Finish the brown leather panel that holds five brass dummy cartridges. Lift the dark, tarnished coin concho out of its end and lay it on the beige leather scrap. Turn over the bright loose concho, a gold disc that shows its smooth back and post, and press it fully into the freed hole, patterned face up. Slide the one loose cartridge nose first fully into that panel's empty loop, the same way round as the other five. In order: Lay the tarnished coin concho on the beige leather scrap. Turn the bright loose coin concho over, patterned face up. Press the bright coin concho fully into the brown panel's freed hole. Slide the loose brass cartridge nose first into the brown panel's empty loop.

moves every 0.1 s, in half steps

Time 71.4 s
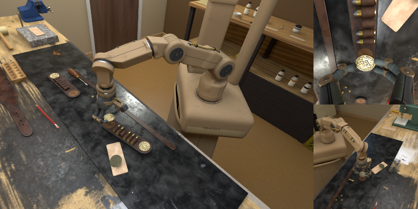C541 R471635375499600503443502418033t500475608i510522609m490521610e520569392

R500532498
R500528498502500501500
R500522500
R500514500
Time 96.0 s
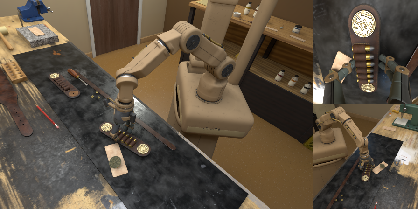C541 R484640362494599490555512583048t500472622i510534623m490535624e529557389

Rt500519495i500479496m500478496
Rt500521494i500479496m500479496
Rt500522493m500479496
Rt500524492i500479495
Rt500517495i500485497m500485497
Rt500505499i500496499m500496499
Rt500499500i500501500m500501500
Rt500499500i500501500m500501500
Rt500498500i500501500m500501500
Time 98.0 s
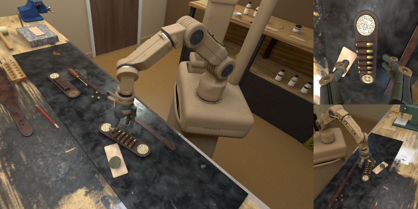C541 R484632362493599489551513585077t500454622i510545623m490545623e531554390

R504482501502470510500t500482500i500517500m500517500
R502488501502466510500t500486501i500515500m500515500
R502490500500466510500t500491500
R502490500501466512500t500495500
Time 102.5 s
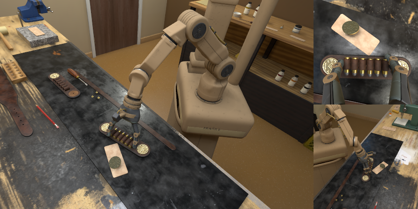C541 R485638357478591464412497547092t500445624i510547627m490556624e533551393

Rm500488502
Rt500513501i500498499m500487502
R496502501t500514501m500486502
R487502507500498500500
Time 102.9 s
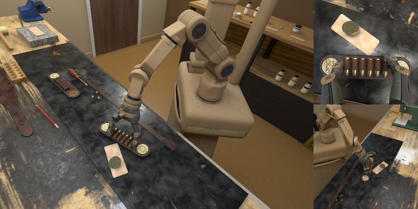C541 R484638357478591464412497547090t500446623i510545626m490556624e532551393

R475502514500496500500
R462502521500494500500
R452502525
R451502528502496501500
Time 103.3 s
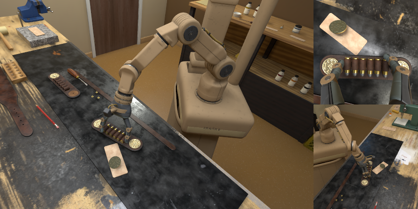C541 R476638362479591463410498544090t500446623i510545626m490556624e528554396

R452502525502496501500
R462502521500496500500
R473502515500496502500t500509501i500499500m500490502
R483502508500498502500t500503501m500497501
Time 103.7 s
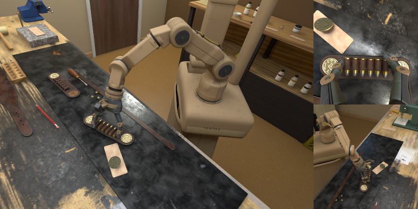C541 R469638366480591463409497541090t500446623i510545626m490556624e524558399

Rt500499500i500501500m500501500
Ri500502500m500501500
Rt500499500i500503500m500502500
Rt500499500i500504500m500502500
Rt500497500i500505500m500503500
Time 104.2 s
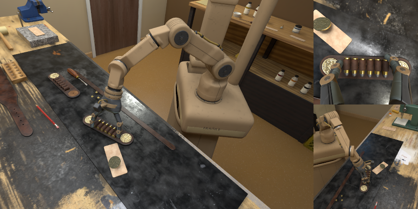C541 R469638367480591463409497541097t500443623i510548626m490559623e524559399

hold
Rm500500501
Rt500498500m500497500
Rt500498500
Rm500498500
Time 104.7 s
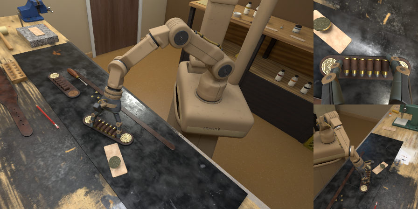C541 R468638367480591463409497541099t500442623i510551626m490558624e524559399

Rt500497500
Rt500497499
hold
R501498498t500492497i500506500m500503500
R503482497t500491497i500509499m500504500
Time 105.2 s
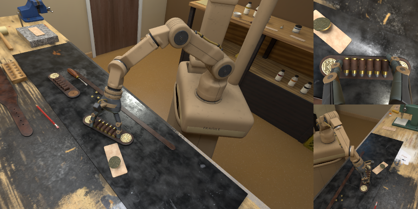C541 R468638367480591463409497541101t500441623i510552626m490559624e524559399

R506464499i500509498
R513444503t500499500i500506498
R520430508t500503501
R532426513i500503499
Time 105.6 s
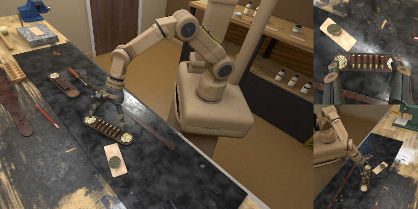C541 R471627368480591463409497541106t500434622i510561624m490562624e529552400

R541430517
R543440517
R540454515
R525474509
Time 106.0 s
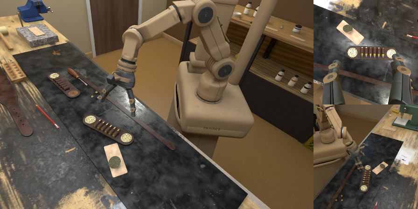C541 R480613372479590463409496541106t500436622i510563623m490562624e540542404

hold
hold
hold
hold
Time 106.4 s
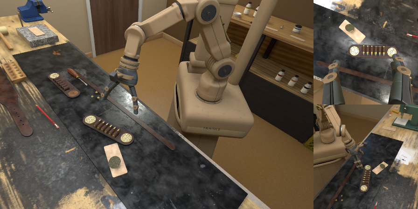C541 R481612372480591463409497541106t500436622i510563623m490562624e541541404

hold
hold
hold
hold
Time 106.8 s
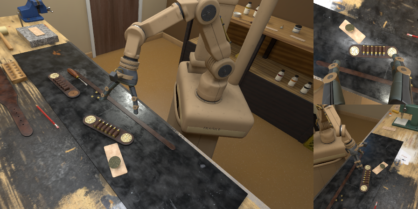C541 R481612372480591463409497541106t500436622i510563623m490562624e541541404

hold
hold
hold
hold
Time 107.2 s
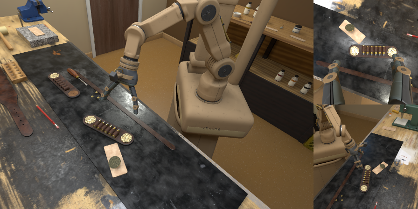C541 R481612372480591463409497541106t500436622i510563623m490562624e541541404

done
